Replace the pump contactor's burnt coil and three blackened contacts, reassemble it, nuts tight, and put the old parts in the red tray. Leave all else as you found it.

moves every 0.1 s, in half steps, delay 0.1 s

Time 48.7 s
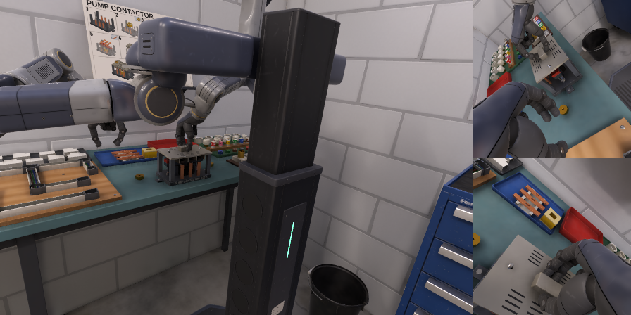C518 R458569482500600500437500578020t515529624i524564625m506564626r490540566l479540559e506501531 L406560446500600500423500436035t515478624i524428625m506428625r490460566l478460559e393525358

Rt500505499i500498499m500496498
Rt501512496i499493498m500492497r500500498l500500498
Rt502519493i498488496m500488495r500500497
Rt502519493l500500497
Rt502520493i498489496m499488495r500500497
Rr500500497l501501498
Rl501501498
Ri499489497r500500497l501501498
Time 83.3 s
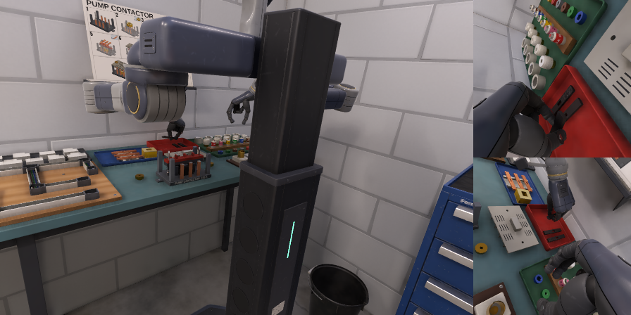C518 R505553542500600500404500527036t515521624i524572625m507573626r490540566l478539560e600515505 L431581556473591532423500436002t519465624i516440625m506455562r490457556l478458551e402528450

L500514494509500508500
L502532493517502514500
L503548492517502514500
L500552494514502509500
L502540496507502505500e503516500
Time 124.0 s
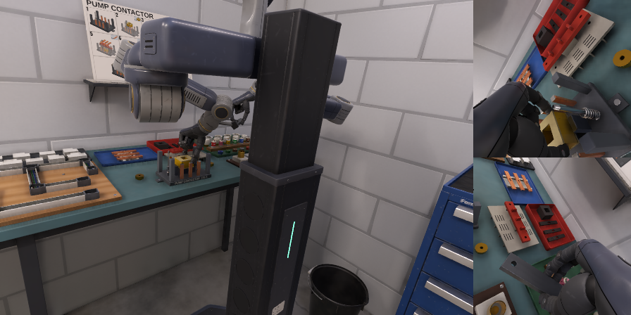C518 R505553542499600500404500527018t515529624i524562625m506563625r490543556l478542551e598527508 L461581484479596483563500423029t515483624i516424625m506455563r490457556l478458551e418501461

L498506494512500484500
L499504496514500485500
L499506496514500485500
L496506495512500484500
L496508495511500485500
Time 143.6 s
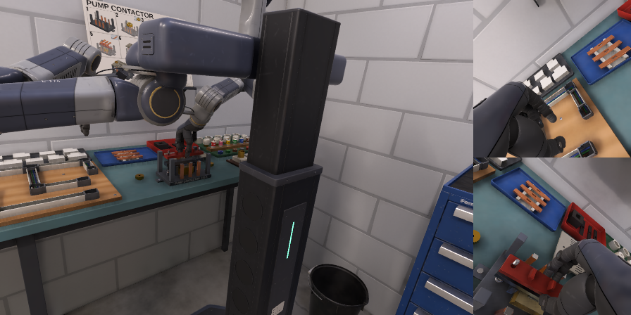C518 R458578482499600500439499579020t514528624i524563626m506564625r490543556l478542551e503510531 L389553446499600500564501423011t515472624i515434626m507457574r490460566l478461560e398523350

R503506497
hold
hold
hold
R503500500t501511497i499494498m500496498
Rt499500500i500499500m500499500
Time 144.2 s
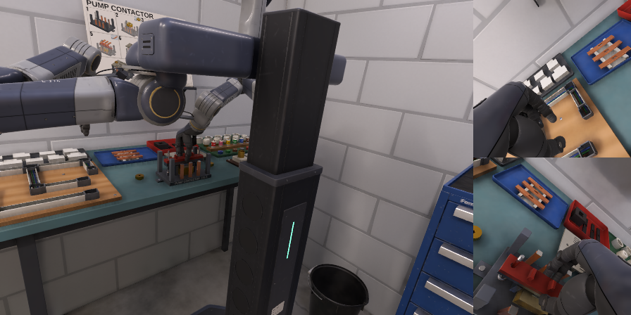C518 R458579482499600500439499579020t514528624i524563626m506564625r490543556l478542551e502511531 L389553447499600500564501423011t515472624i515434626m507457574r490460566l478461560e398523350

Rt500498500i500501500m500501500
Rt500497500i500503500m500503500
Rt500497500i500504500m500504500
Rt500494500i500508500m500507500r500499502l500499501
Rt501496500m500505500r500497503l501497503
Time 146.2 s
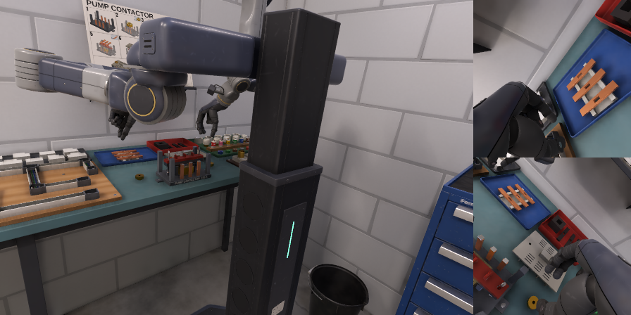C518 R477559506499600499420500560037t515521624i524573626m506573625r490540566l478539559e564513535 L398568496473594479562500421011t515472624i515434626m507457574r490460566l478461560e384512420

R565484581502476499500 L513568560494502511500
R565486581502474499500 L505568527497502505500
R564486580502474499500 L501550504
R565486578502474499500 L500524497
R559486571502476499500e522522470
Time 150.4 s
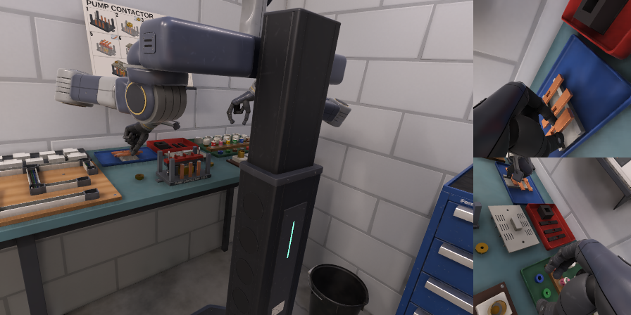C518 R505553542500600500404500527037t515521624i524573626m506573625r490540566l478539559e597530509 L401586509467591475561500421003t515466624i516440626m507456564r490459557l479459552e391522437

L528422486500518500500m500499499r500498499l500499499e495456488
L542442482500528500500e493468482
L551470477500532500500e491480481
L553488475500536500500e493490482
L553492475500536500500e491494481
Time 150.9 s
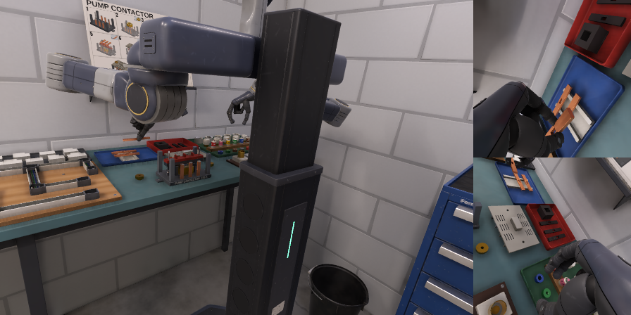C518 R506553542500600500404500527037t515521624i524573626m506573625r490540566l478539559e597530509 L410571506461591483542500409003t515466624i516440626m507455563r490457556l478458551e389513433

L554492477500536500500e493492482
L556492476499538498500
L556490476499536498500
L554490474500536500500
L554492477500536500500
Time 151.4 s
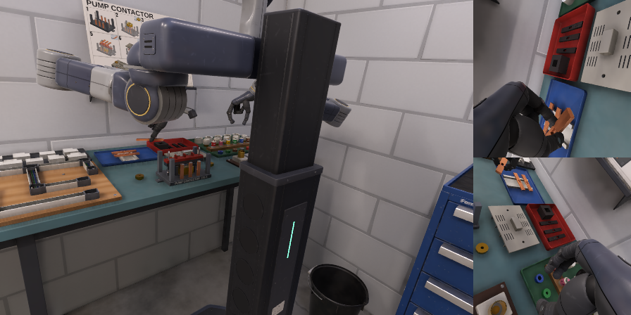C518 R506553542500600500404500527037t515521624i524573626m506573625r490540566l478539559e597530509 L425569500458591497508500400003t515466624i516440626m507455563r490457556l478458551e387511428

L554492477500536500500e495492488
L553490475500536500500e498488489
L553490475500536500500e494494487
L554492477499536498500e494498490
L553492475499536498500e499494493
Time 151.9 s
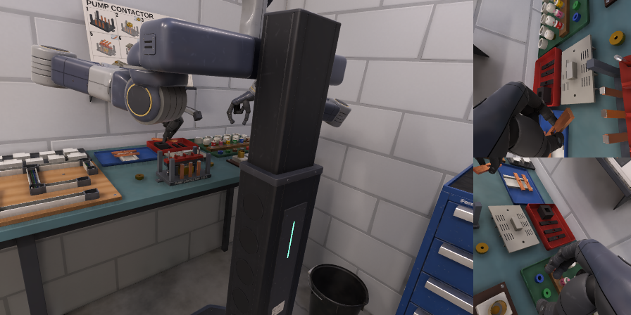C518 R506553542500600500404500527037t515521624i524573626m506573625r490540566l478539559e597530509 L442567494459591513470500405003t515466624i516440626m507455563r490457556l478458551e386509425

L553492475500538500500
L553492475502538499500
L553490475502536499500
L553490475500536500500
L553496478500536500500
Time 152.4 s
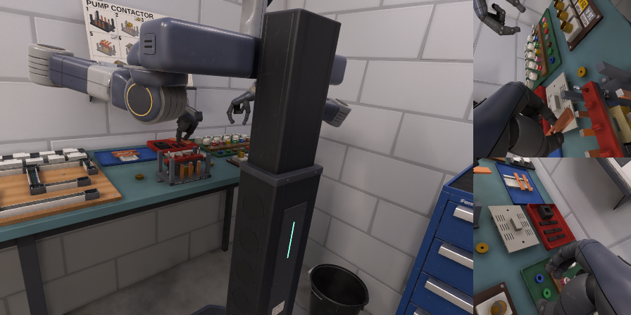C518 R505553542500600500404500527037t515521624i524573626m506573625r490540566l478539559e597530509 L456565489466590526439500421003t515466624i516440626m507455563r490457556l478458551e386508424

L553504478500536500500e501500507
L541520480499530498500e504506507
L525540486499518498500
L512540492500508500500
L503520495
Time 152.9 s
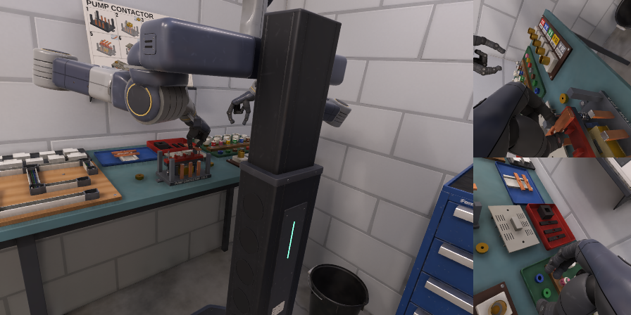C518 R506553542500600500404500527037t515521624i524573626m506573625r490540566l478539559e597530509 L466571485473591533423500437003t515466624i516440626m507455563r490457556l478458551e386513427

L500504497
hold
hold
L499504498504500499500
L499510498507502499500
L499516496507502499500
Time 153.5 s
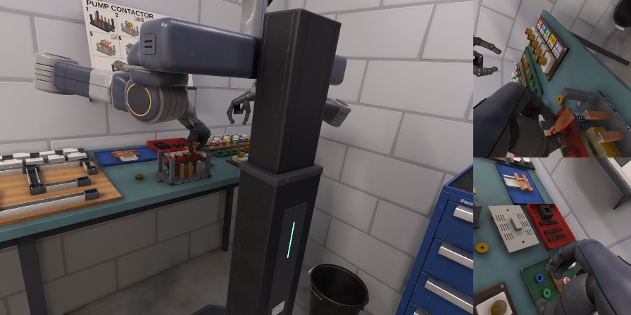C518 R506553542500600500404500527037t515521624i524573626m506573625r490540566l478539559e597530509 L466573485473590534423501437003t515466624i516440626m507455563r490457556l478458551e386516426

L499516496
L499512496
L499510498
Lt505485495i503516494
hold
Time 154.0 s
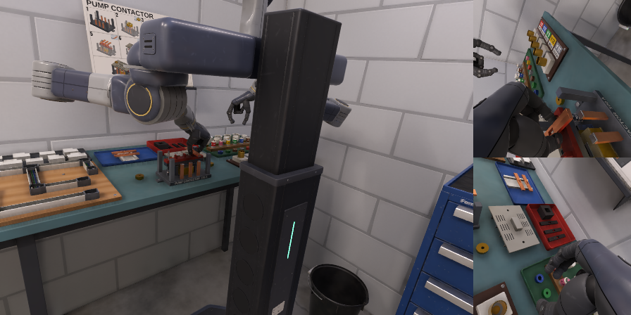C518 R506553542500600500404500527037t515521624i524573626m506573625r490540566l478539559e597530509 L466575485474589538422504437003t512466624i516440626m507455563r490457556l478458551e385518425

hold
L497494497
L497484497
L499486498
hold
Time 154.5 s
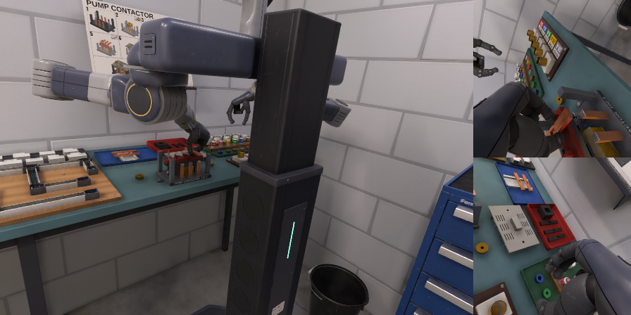C518 R505553542500600500404500527037t515521624i524573626m506573625r490540566l478539559e597530509 L466573486474589537422503437003t516466624i516441625m507455563r490457556l478458551e385516425

hold
hold
L500500497503500503500
L502502496504498505500
L502502496507498505500
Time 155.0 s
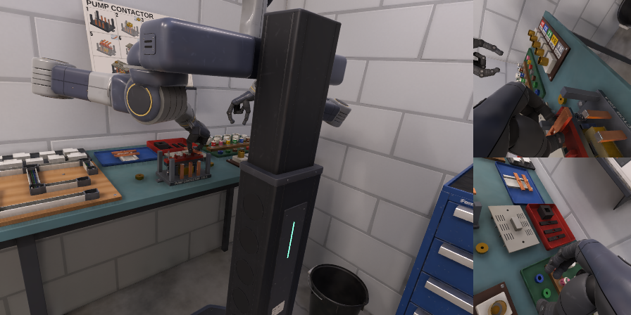C518 R506553542500600500404500527037t515521624i524573626m506573625r490540566l478539559e597530509 L466573486473588538422503437003t516466624i516441625m507455563r490457556l478458551e386517426

L502502496507498505500
L502502496507500505500
L502502496507500505500
L502500496507498505500
L500502494507498505500
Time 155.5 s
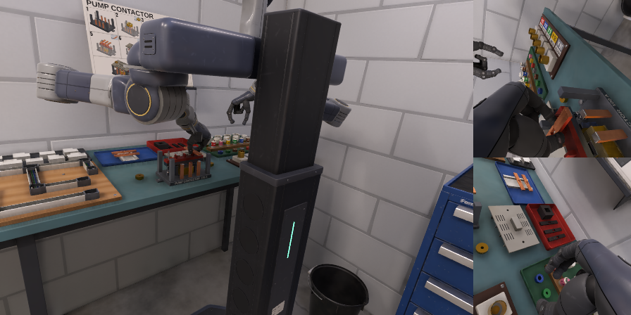C518 R506553542500600500404500527037t515521624i524573626m506573625r490540566l478539559e597530509 L466574485469585542423503437003t516466624i516441625m507455563r490457556l478458551e386520428

L502510496e502506506
L500516497
L500510497
hold
L500502497
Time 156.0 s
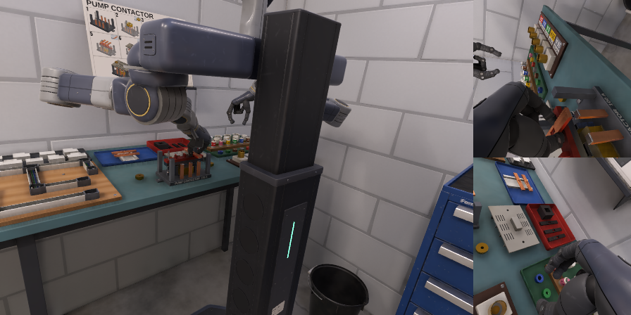C518 R506553542500600500404500527037t515521624i524573626m506573625r490540566l478539559e597530509 L466576485467583544423503436003t515466624i516441625m507455563r490457556l478458551e387522429

hold
Lt502488496i501511496
Lt501496499i500504499
Lt500501500i500499500
Lt500502500i500498500
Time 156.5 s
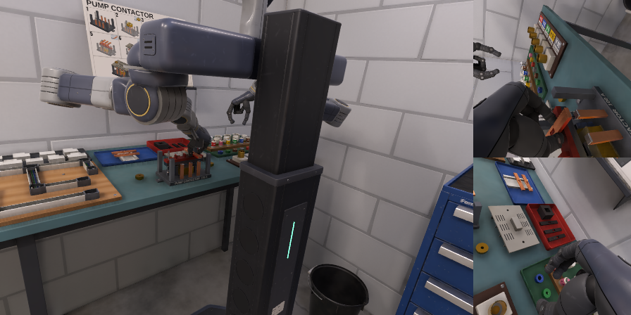C518 R506553542500600500404500527037t515521624i524573626m506573625r490540566l478539559e597530509 L466576485467583544423503436004t514467624i516440626m507455563r490457556l478458551e387522429

Lt501503500i500497500
Lt501504500i500496500
Lt501504500
Lt501504500i500497500
L499498498i500498500
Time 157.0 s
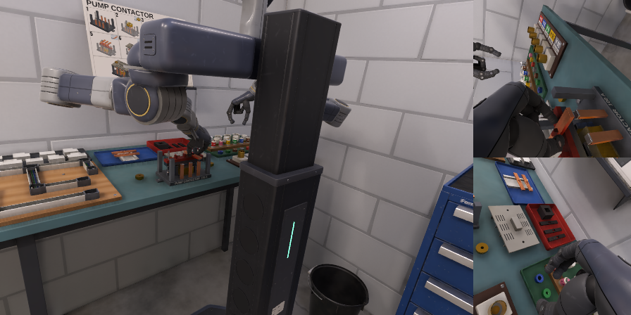C518 R506553542500600500404500527037t515521624i524573626m506573625r490540566l478539559e597530509 L466576485467583544423503436010t514471624i516436625m507455563r490457556l478458551e387522429

L499488498i500498500
L497474500t501502501i500499500
L489450502500494500500t500499500m500500501r500501501l500500501
L478434508499486498500
L463454516500476497500m500501505r500502503l500501501
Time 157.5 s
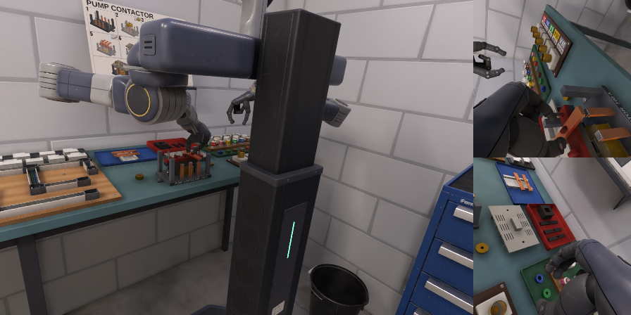C518 R505553542500600500404500527037t515521624i524573626m506573625r490540566l478539559e597530509 L464568486466584543425503434013t515473624i516434625m507455563r490457556l478458552e386514428

L450486522500468497500m500501507r500502506l501503503e496490490
L443504526499464496500i499500500m500501507l501501503e495502491
L442506524499464496500m499500505l501501503e500506494
L443508523500464497500r500500502
L443506526500464497500t500500501m500500502r500500502l500500502
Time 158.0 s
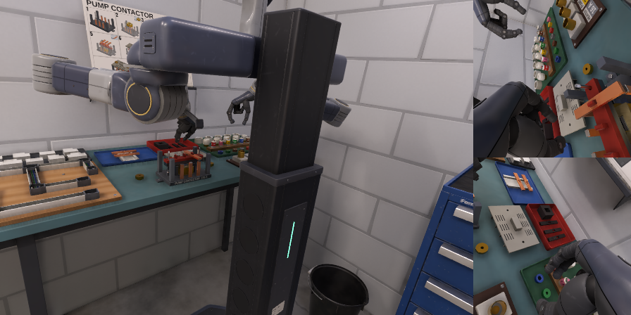C518 R505553542500600500404500527037t515521624i524573626m506573625r490540566l478539559e597530509 L450566492457585530449505414012t515472624i515434625m506457572r490460562l479461555e386515425

L443506526497464497500m500500502r500500502l500500502
L443506526497464497500r500500502
L444506524500464497500r500500502l500500502e500502506
L444506524500466497500
L443506526499466498500l500500502
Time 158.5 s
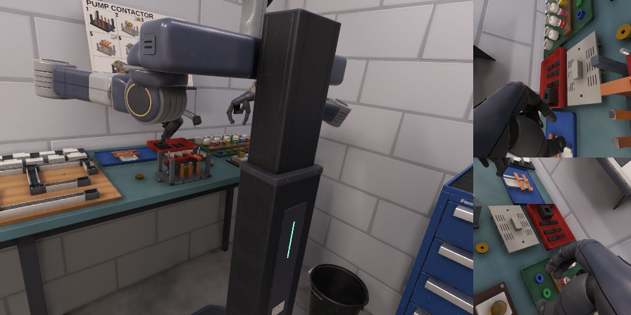C518 R505553542500600500404500527037t515521624i524573626m506573625r490540566l478539559e597530509 L436568499453587514478505402012t515472625i515434625m506457574r490460565l478461558e386516426

L443506526500464497500
L443506526500464497500e505506512
L442506524500464497500e505504515
L442506524500466497500e506506516
L442506524499466496500e507506518
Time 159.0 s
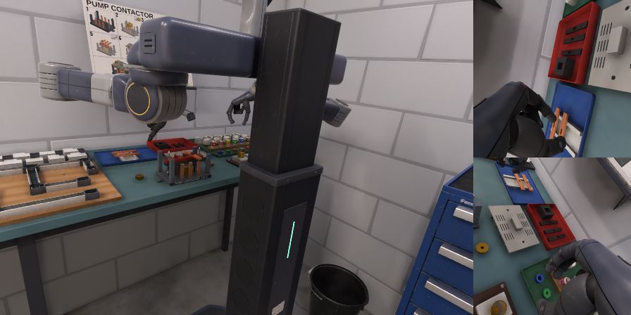C518 R505553542500600500404500527037t515521624i524573626m506573625r490540566l478539559e597530509 L418570507454589496515504401012t515472625i515434625m506457574r490460566l478461560e387519430

L442506524497464497500e508504522
L442504524499464498500e510502523
L442506524500466497500
L442510524500466497500
L446528523500468497500
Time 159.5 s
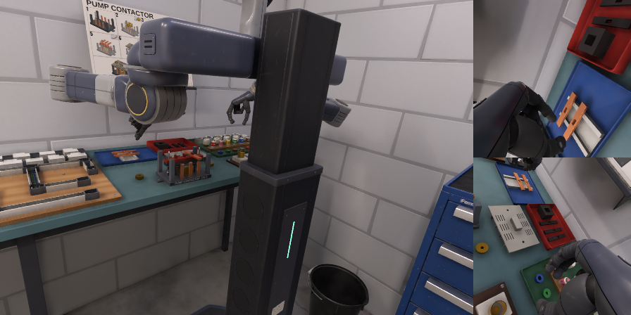C518 R506553542500600500404500527037t515521624i524573626m506573625r490540566l478539559e597530509 L402572514462590480547501412012t515472625i515434625m506457574r490460566l478461560e390520436

L455548518500472497500
L472558508500484500500e512526516
L490552501
L499530498
hold
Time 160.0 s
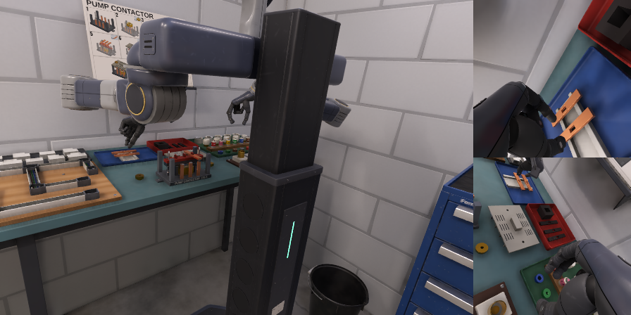C518 R505553542500600500404500527037t515521624i524573626m506573625r490540566l478539559e597530509 L394585517466590473561499421012t515472625i515434625m506457574r490460566l478461560e393527439

hold
hold
L502514499502500499500
L500530500
L500534500
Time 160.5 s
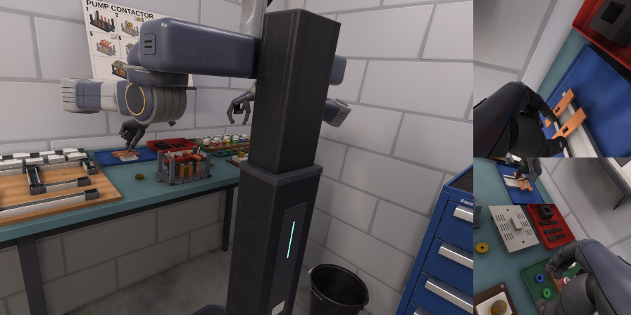C518 R506553542500600500404500527037t515521624i524573626m506573625r490540566l478539559e597530509 L394589518467591474561500421012t515472625i515434625m506457574r490460566l478461560e393529439

L500528497
L502516496
L500504497
hold
Lt500494500i500504500
Li500505500
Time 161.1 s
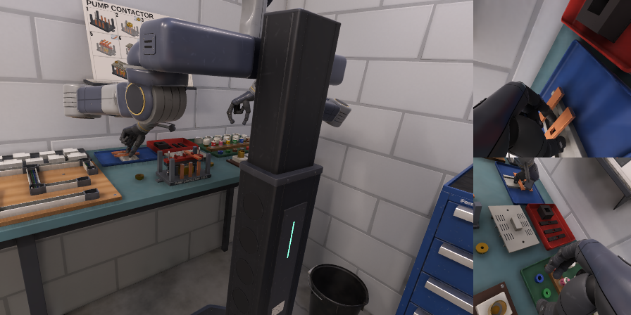C518 R506553542500600500404500527037t515521624i524573626m506573625r490540566l478539559e597530509 L395593518467591474561500421011t515472625i515434625m506457574r490460566l478461560e394531440

Lt500494500i501505500
Lt500494500i501506500
Lt500496499i500503499
Lt501491497i501509497m500500499r500500498l501500498
Lt501485494i502514494m500500497r500500497
Lt502484494i503516495l501500497
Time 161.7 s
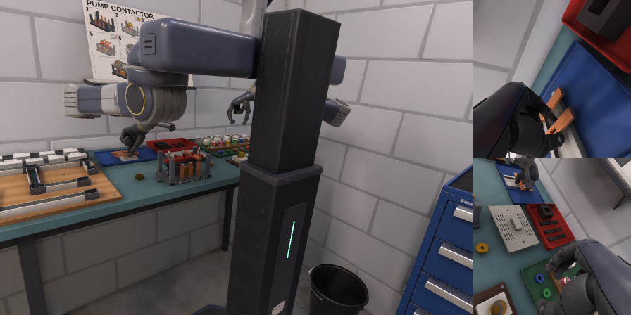C518 R506553542500600500404500527037t515521624i524573626m506573625r490540566l478539559e597530509 L395593518467591474561500421003t515466625i515439626m506457574r490460566l478461559e394531440

Lt502483494m500500497r500500497
Lt501484494m500500497r500500497l501500498
Li502516494m500500497r500500497l501500498
Lm500500497r500500497l500500498
hold
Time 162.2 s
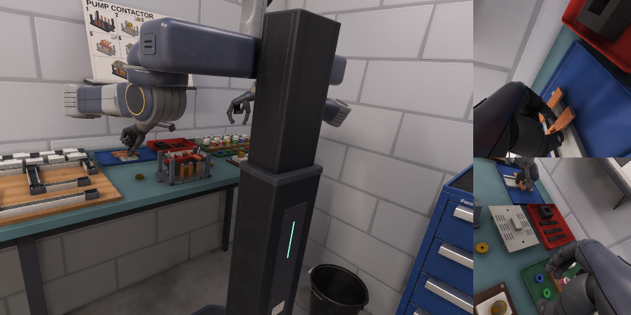C518 R506553542500600500404500527037t515521624i524573626m506573625r490540566l478539559e597530509 L395593518467591474561500421002t515464624i516439626m506457569r490460561l479461555e394531440

L500496497t502484495m500500497r500499497l500500498
L500486497
L500472497
L500444497m500499497r499499498l500499499e496466501
L503420495500502500500e493454498
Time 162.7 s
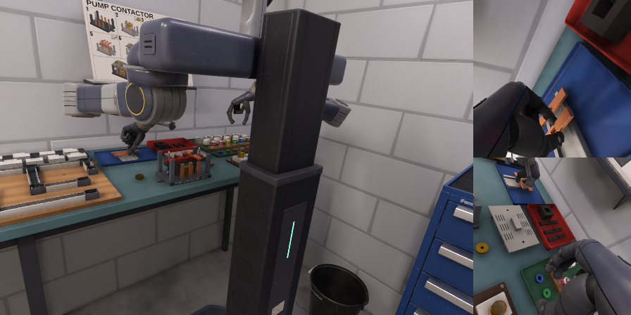C518 R506553542500600500404500527037t515521624i524573626m506573625r490540566l478539559e597530509 L395590518467591474561500421002t515465624i516440625m506456565r491459558l479461553e393530439

L517416486500512500500e487456485
L534432476500524500500r500498499l500499499
L548458469500530500500
L553480467500534500500
L555490466500536500500
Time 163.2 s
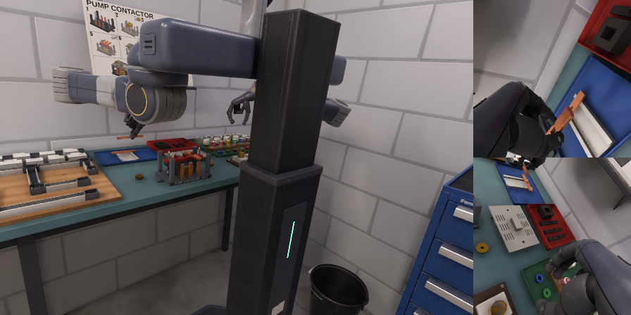C518 R506553542500600500404500527037t515521624i524573626m506573625r490540566l478539559e597530509 L401572514463591480548500412003t515465624i516440625m506455563r490457556l478459551e390520434

L554492464500536500500e484492469
L554492464499536498500e485492471
L555492466499538498500e488496471
L555492466502538499500e491498471
L554490464500536500500e491496474
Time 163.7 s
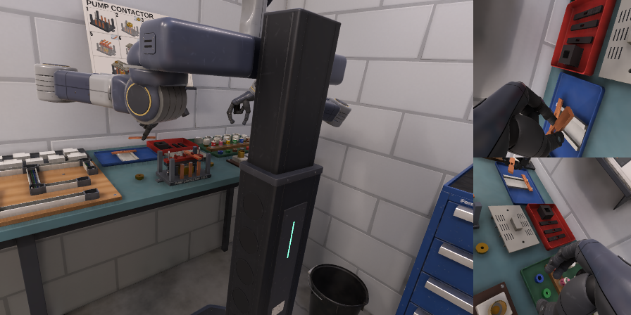C518 R506553542500600500404500527037t515521624i524573626m506573625r490540566l478539559e597530509 L416570505458591494515500401003t515465624i516440625m506455563r490457556l478459551e386519426

L554490464500536500500e492498475
L553492467500536500500e493494477
L553492467499536498500
L554490464499536498500
L554490464500536500500
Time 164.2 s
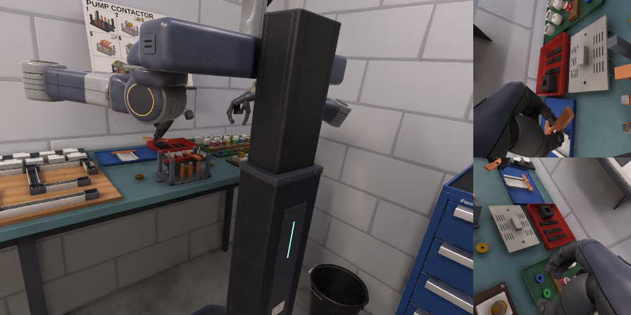C518 R506553542500600500404500527037t515521624i524573626m506573625r490540566l478539559e597530509 L432567496459591510477500403003t515465624i516440625m506455563r490457556l478459551e383518418

L552492465500536500500
L552492465500536500500e497492484
L552490465502536499500e500490484
L552490465500536497500
L552492465499538498500
